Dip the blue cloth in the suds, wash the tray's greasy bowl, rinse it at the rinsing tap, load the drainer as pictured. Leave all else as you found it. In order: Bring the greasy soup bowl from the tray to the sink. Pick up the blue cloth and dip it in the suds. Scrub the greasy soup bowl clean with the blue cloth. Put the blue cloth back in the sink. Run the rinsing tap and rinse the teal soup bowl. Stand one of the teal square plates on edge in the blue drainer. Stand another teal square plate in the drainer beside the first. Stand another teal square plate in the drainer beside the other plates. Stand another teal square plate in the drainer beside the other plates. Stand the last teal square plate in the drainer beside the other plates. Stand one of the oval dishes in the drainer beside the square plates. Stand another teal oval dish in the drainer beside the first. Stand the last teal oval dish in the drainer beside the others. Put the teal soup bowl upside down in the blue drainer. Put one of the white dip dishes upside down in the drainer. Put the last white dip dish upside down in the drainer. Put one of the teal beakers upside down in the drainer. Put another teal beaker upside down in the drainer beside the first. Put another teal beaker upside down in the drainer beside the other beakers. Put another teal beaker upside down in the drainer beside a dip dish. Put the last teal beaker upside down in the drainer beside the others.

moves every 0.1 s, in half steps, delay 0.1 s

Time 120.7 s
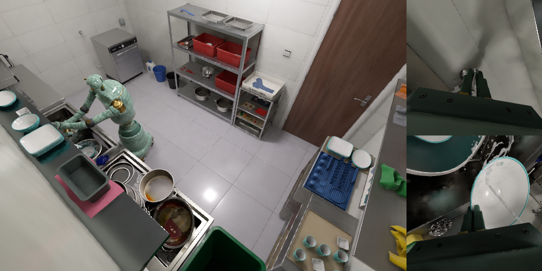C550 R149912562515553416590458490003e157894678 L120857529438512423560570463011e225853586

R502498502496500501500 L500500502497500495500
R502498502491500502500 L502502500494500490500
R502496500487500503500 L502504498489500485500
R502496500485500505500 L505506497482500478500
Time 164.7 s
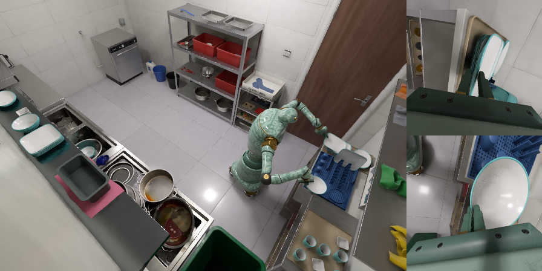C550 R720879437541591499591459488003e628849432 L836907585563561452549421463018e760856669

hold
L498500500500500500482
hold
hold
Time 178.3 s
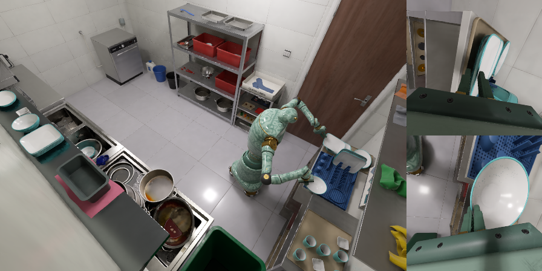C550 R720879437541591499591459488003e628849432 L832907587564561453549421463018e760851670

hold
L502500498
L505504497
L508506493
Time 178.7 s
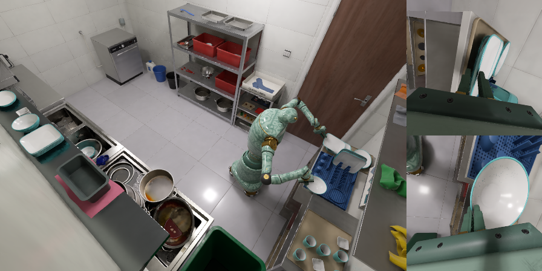C550 R720879437541591499591459488003e628849432 L833907586564561453549421463018e760851670

L508508491
L508508493
L507506495
hold
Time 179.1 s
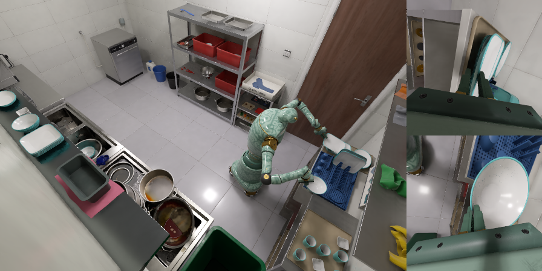C550 R720879437541591499591459488003e628849432 L835909585564562453549421463018e762853668

hold
L498498502500500500482
hold
hold
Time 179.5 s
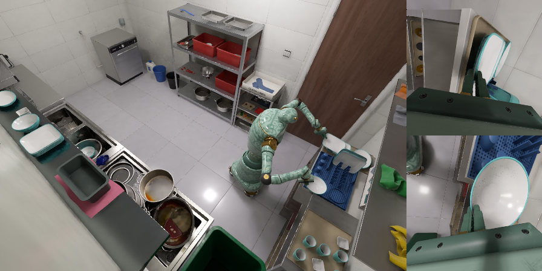C550 R720879437541591499591459488003e628849432 L835909585564561453549421464003e762853668

L498504502
L498502502
L498492502500500500500
L498476502497500497500
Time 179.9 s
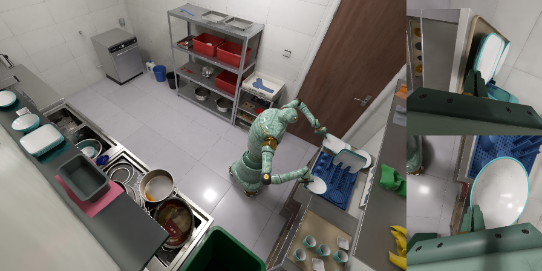C550 R720879437541591499591459488003e628849432 L835908585564561453549421464003e762853668

L498448502493500492500
L500424500492500488500
L502410498490500488500
L504410499490500490500
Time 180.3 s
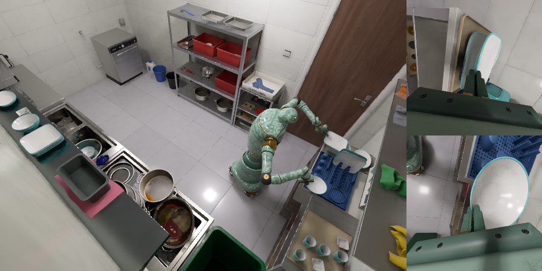C550 R720879437541591499591459488003e628849432 L835895585567555451544417467003e759849671

L503426497492500490500
L502450498
L502472498
hold
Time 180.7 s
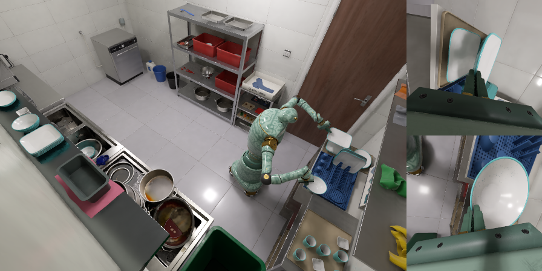C550 R720879437541591499591459488003e628849432 L835884584569551449541414469003e758846672

hold
L498496502497500497500
hold
hold
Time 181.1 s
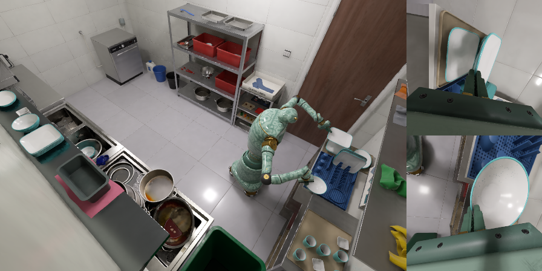C550 R720879437541591499591459488003e628849432 L835884584570550449541414470003e758846673

hold
hold
L500496500
hold
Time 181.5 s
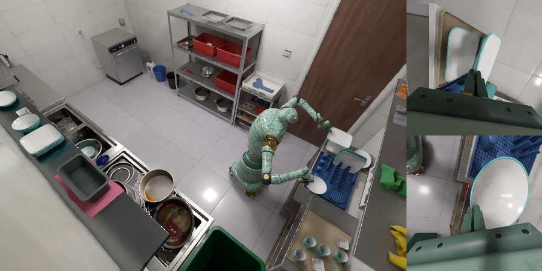C550 R720879437541591499591459488003e628849432 L835884584570550449541414470003e758846673

L502496502
L500496502
L500496502498500498500
hold
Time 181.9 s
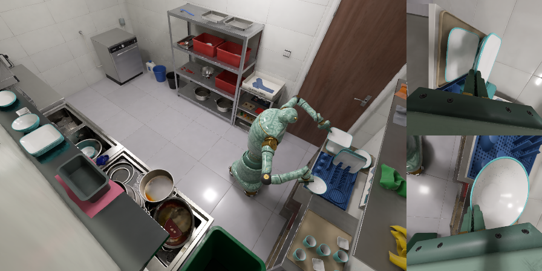C550 R720879437541591499591459488003e628849432 L835884584570550449541414470003e758846673

L501488496501502496500
L504476489508502493500
L509454477517502487500
L516430465527504481500e536494467
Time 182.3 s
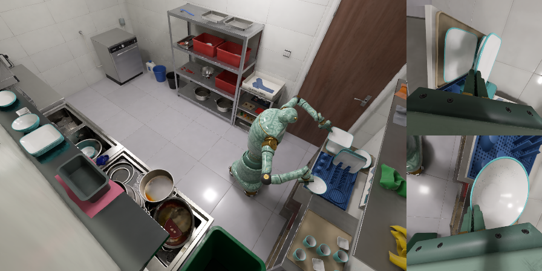C550 R720879437541591499591459488003e628849432 L837879582571551452537414463003e760847670

L520412455532506476500e547490451
L523400450536506473500
L523400450539506472500
L524398448537508471500
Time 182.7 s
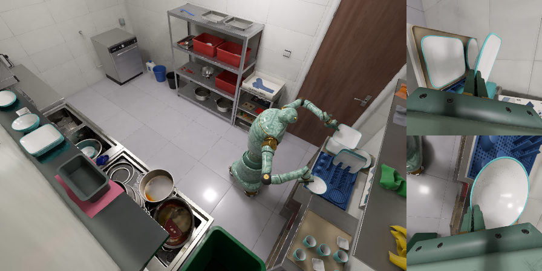C550 R720879437541591499591459488003e628849432 L842860572578551463521424439003e771844658

L522398447537508471500
L521396449539506472500
L521398449538506473500
L520402447536508473500
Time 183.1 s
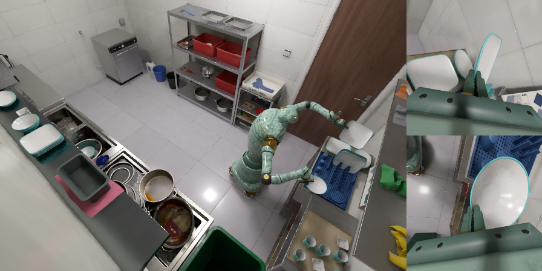C550 R720879437541591499591459488003e628849432 L847839561585545474504443418003e780838641

L509412440536508473500
L492428433536506473500
L474452423534506475500e511464422
L457474413532506476500
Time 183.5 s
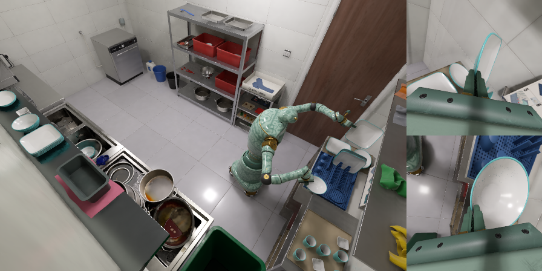C550 R720879437541591499591459488003e628849432 L846824546591536481492469405003e784830624

L444486406532506476500
L439492405531506478500
L441492405531506480500
L441492405531506480500
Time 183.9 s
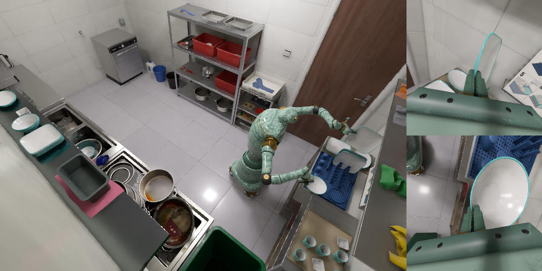C550 R720879437541591499591459488003e628849432 L835822526596526485486495401003e784826605

L441494405529508480500
L443500412529508480500e477486417
L455520431524506483500
L469546452515504487500
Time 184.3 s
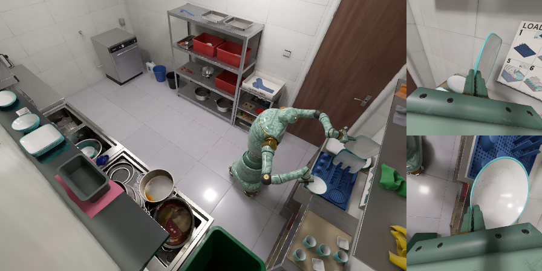C550 R720879437541591499591459488003e628849432 L823824508598515485483518403003e779824587

L485576476508502493500
L495596493503500497500
L498606502
L499602504e504548499
